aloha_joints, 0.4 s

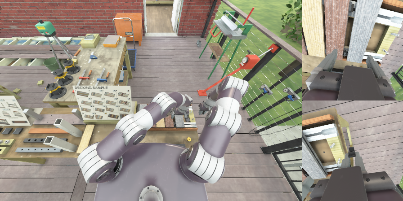R joints 31 64 6 85 0 25 -30, 449 -422 96, 0 0 -100, 0 -100 0, 19. L joints -50 73 2 60 0 44 50, 402 -220 118, 1 -1 -100, 1 -100 1, 92. Torso joints 873. Base. Head 0 55. Camera 11 -3 899, 58 0 -82, 0 -100 0
[-0.872, 1.276, 0.039, 1.043, -0.001, 0.773, 0.881, 0.98, 0.535, 1.119, 0.096, 1.477, -0.002, 0.444, -0.532, 0.20, 0.873, 0.000, 0.000, 0.000, 0.000, 0.958]

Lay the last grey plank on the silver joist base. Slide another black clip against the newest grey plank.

[-0.784, 0.988, 0.221, 1.446, -0.003, 0.477, 0.795, 1.00, 0.347, 1.095, 0.179, 1.574, -0.001, 0.288, -0.346, 0.00, 0.873, 0.000, 0.000, 0.000, -0.001, 0.958]
